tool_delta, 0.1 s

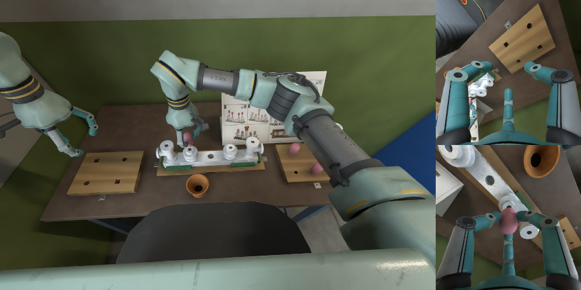R -104 443 364, 0 100 0, -94 0 -35, 30, tips 0 -22 146, 21 12 146, -20 11 146. L -384 358 282, 0 100 0, -100 0 7, 63, tips 0 40 146, 34 -19 146, -34 -20 146. Base. Head -3 53. Camera 612, 0 80 60, 100 0 0

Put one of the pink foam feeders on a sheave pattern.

R499501503500500500485t500503499i496498498m504498499 L500500500500500500499t500500500i500500500m501500500 B500500500 E500500
